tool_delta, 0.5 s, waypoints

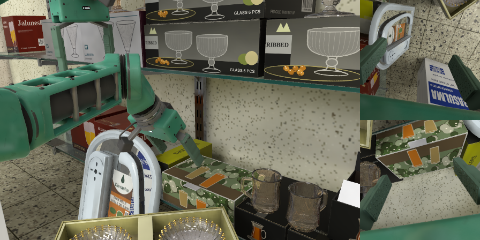R -11 279 653, 39 81 43, -74 0 67, 104. L -205 69 677, 2 100 -1, -70 1 -72, 104. Camera 473, -1 29 96, 100 3 0

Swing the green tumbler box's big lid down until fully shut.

R501500492500501500500 L500500500500500500500
